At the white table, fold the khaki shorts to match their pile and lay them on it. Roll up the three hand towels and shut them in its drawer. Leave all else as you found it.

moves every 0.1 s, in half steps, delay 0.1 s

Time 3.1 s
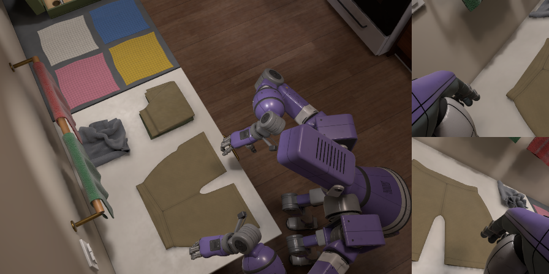C564 R533867411500600500400500494096t515488623i521606624m504606625r487607622e565852480 L506855316500600500600500506096t515512623i521394624m504394625r487393622e572842265

hold
B503502494
B511507480
B521512461
B529516449
B532518444
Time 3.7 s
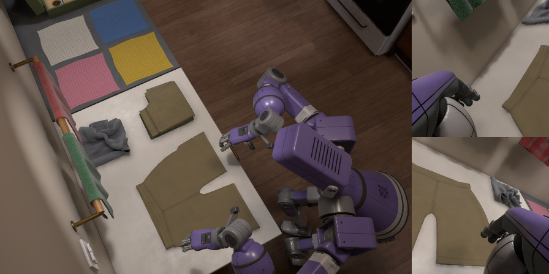C564 R530867417500600500400500503096t515488623i521606624m504606625r487607622e568852483 L493855325500600500600500497096t515512623i521394624m504394625r487393622e554842268

B529516449
B520512463
B510506481
hold
hold
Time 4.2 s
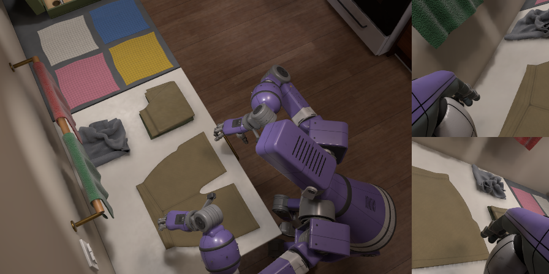C564 R526867424500600500401500515096t515488623i521606624m504606625r487607622e572852485 L479855337500600500599500485096t515512623i521394624m504394625r487393622e533842273

hold
hold
hold
hold
R500504486500502500500t500501501i500499501m500498500r500498500e489492495 L496508498500506500500t500499500i500501500m500502500r500502500
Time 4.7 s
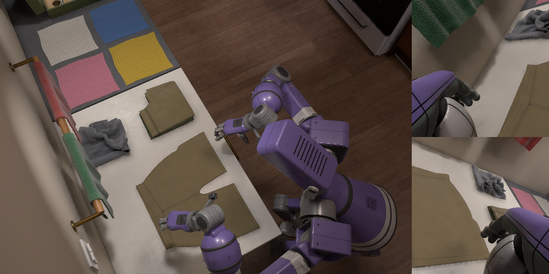C564 R527867424500600500401500515096t515488623i521606624m504606625r487607622e572852485 L480855336500600500599500485096t515512623i521394624m504394625r487393622e534842273

R499512469500506500500t500507501i500493501m500493500r500493500e476482485 L492516496500514500500t500493501i500507501m500507500r500507500
R499516452500510500500t500511501i500488501m500488500r500488500e461470473 L487526492500520500500t500489501i500512501m500512500r500512500
R500520440500512500500t500514501i500486501m500488500r500488500e449460464 L484532491500526500500t500485501i500514501m500512500r500512500
R501524430500512500500t500513500i500488500m500488500r500488500e439456449 L484538491500530500500t500487500i500512500m500512500r500512500
R502528424500514500500t500512500i500489500m500488500r500488500e435456442 L484538491500530500500t500488500i500511500m500512500r500512500
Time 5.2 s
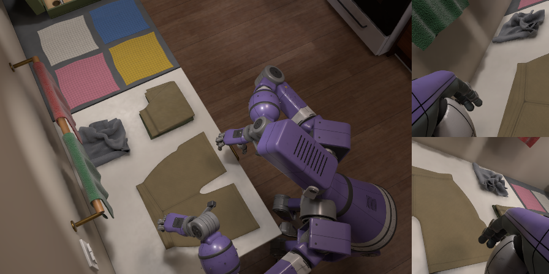C564 R527872408500600500403500525068t515505624i521588626m504590625r488590622e561843477 L476863335500600500593500463068t515495624i521412626m504410625r488410622e536846270

R505528425500514500500t500513500i500490500m500488500r500488500e438450433 L483540490501528502500t500487500i500511500m500512500r500512500
R508526425500514500500t500506500i500490500m500489500r500489500e444444424 L484540491501528502500t500494500i500510500m500511500r500511500
R509526424498514501500t500504500i500495500m500495500r500495500e451442420 L487538492500528500500t500496500i500505500m500505500r500505500
R510526426498514501500t500503500i500497500m500496500r500497500e457444411 L487538492500526500500t500497500i500503500m500504500r500504500
R513526426500516500500t500503500e463442405 L487538492500524500500
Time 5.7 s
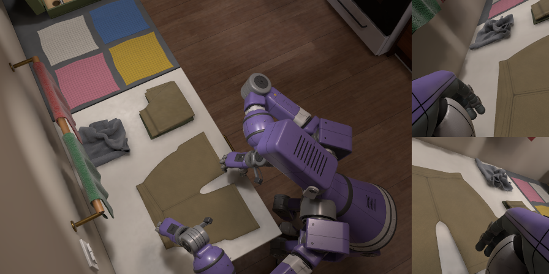C564 R529880388500600501407500537047t515515624i521577626m504578625r488578622e546829456 L472873332500600500581500441047t515485624i521423626m504423625r488422622e538852267

R514526428499514498500t500503500i500497500e471450404 L490538492500522500500t500497500i500503500
R515526430497514499500t501513498i500491499m500495499r500499500e478460402 L491538494500522500500t501487498i500508499m500505499
R518526430498514501500t500501500i500500499m500499500e476480403 L491538494500520500500t500499500i500499500m500501500
R521526431500514500500i500503500m500501500e476498400 L492538496500518500500i500497500m500499500
R523528429500514500500 L492538496500518500500i500496500
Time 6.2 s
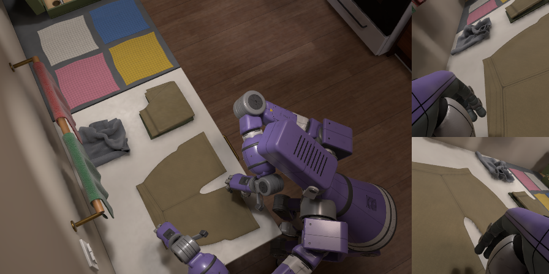C564 R533886371500600500413500549040t515520624i521575625m504575625r488577622e539821429 L470882331500600500569500428040t515480624i521425625m504425625r488423622e539857267

R524528431500514500500 L493536497500518500500
R525526433499514498500 L495534496500516500500
R528526431499514498500 L495538496500514500500
R529526432498514501500 L495536496500512500500
R527522443498512501500 L497530499500510500500
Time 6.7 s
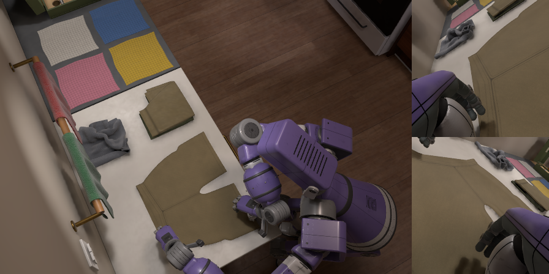C564 R540893353500600500420500560044t515518624i521577625m504576625r488577622e537825404 L468892330500600500558500419043t515482624i521424625m504424625r488423622e539861268

R524518453500510500500 L500524500500508500500
R517514464500508500500 L499518498500506500500
R510510476 L499512498
R505504489
hold
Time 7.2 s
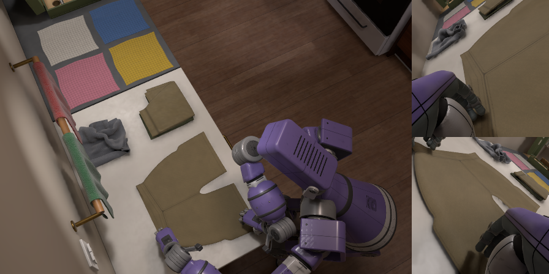C564 R544897344500600500424500565044t515518624i521577625m504576625r488577622e538828394 L468897330500600500554500416043t515482624i521424625m504424625r488423622e539863268

R500500500
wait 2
R499506503 L500504500504502502500
R498512504500498500500 L499510498505502504500
R496514505 L499514498508500504500
R496514505501498502500 L499512498508500504500
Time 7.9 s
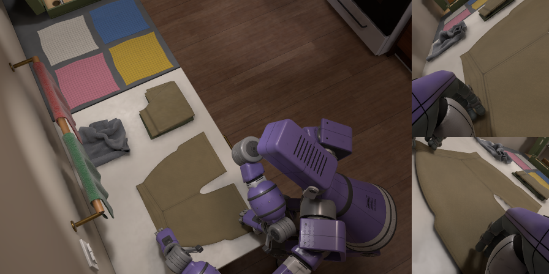C564 R544899345500600500423500564044t515518624i521577625m504576625r488577622e538829394 L468898330498600503554504416043t515482624i521424625m504424625r488423622e540864267

R498514504501496502500 L501514497505500504500
R497512502501496502500e496514501 L501512497505500504500
R497508502e496516501
L500502500
hold
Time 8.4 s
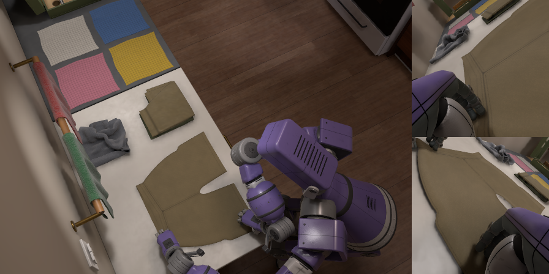C564 R543901345498600501422498562043t515518624i521576625m504576625r488577622e537831394 L468901329495600507553508416043t515482624i521424625m504424625r488423622e542866265

hold
hold
R500502500 L500502500
R500504500 L500504500t500501500
L500506500
L498508501
R500504500m500501501
hold
L500506500
R500506500
Rt500499500
R500504500
L500508500
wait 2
R498504501t500505500i500495500m500495500r500495500 L498508501t500495500i500504500m500505500r500505500
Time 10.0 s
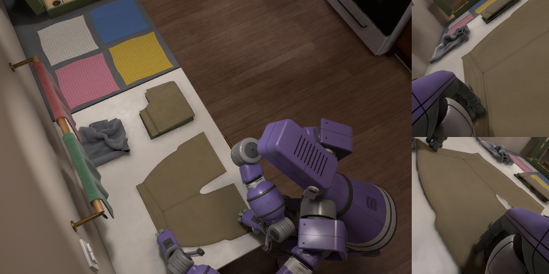C564 R543901345498600501422498562044t515517624i521576625m504576625r488577622e537831394 L468901329495600507553508416044t515483624i521424625m504424625r488423622e542866265

R497506502 L498508504499500498500
R496506505i500495500m500495500r500495500 L496506505i500504500m500505500r500505500
R496506505t500505500i500495500m500495500r500495500 L496506508498500497500t500495500i500504500m500505500r500505500
R495504503i500495500m500495500r500495500 L494506506496500498500t500495500i500504500m500505500r500505500
R495506503t500505500i500495500m500495500r500495500 L494506506496500498500i500504500m500505500r500505500
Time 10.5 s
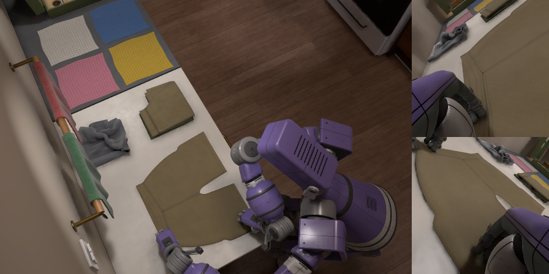C564 R542901346498600501422498562031t515523625i521569625m504568625r488568622e537831395 L467901331498600504554505416032t515479625i521431625m504432625r488432622e540865267

R496506505t500505500i500495500m500495500r500495500 L496506505t500495500i500504500m500505500r500505500
R498506504t500505500i500495500m500495500r500495500 L496506505t500495500i500504500m500505500r500505500
R497506502t500506500i500495500m500495500r500495500 L496508505t500494500i500504500m500505500r500505500
R495506503t500506500i500494500m500495500r500495500 L496508505t500494500i500504500m500505500r500505500
R495506503t500506500i500494500m500495500r500495500 L496508505t500493499i500504500m500505500r500505500
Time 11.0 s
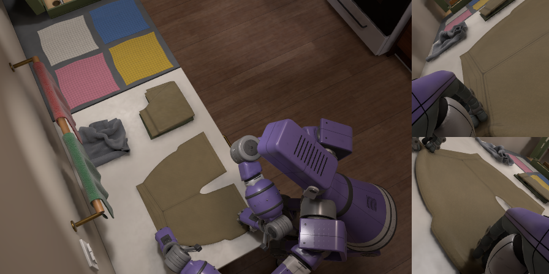C564 R541901347498600501422498562020t515527625i521563626m504563625r488561622e536831397 L466901332498600504554504416022t515475625i521437625m504438625r488439622e538866269

R495506503t500506500i500494500m500495500r500494500 L496508505t500492499i500504500m500505500r500505500
Rt500507500i500493500m500495500r500494500 Li500504500m500505500r500505500
R500506500t500507500i500493500m500495500r500494500 L498508501t500494500i500503501m500505500r500505500
Rt500507499i500493499m500495500r500494500 Lt500495500i500503500m500505500r500505500
R502506499t500507499i500498499m500494500r500494500 L501510497t500495500i500504500m500505500r500505500
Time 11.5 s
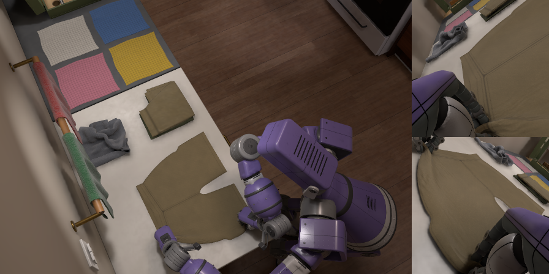C564 R540901348498600501422498562006t515535625i521556627m504557626r488552622e536831397 L465901333497600504554505416009t516468625i521443625m504444625r488447622e538866269

Rt500508499m500494499r500494499 L501510497t499494500i500505500m500505500r500506500
Rt500504499i500496499m500498499r500497499 Lt499493499m500499500
Rt502519493i499486496m500494497r500498499 Lt499492499i500505500m500499500
Rt504534484i498478491m500489495r500499500 L501510497t500496499i500506499
R502504499t506543475i497472486m501486493 Lt500489497i500506498m500503499
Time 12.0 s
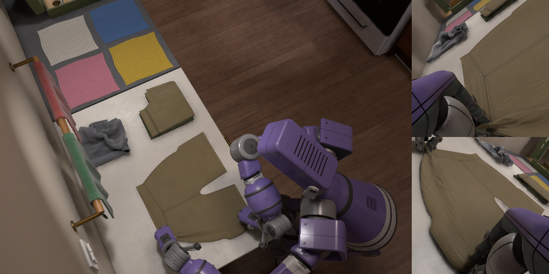C564 R540901348498600501422498562001t515537625i521554626m504554626r487547621e536831398 L466901333497600504554505416004t515465626i521447626m504445625r488453622e538866269

Lt502473490i499515494m500508497
R502506499 Lt505459480i498522489m501512495
Lt506457476i497526487m501512494
Li497526486m501512493
Li497527486
hold
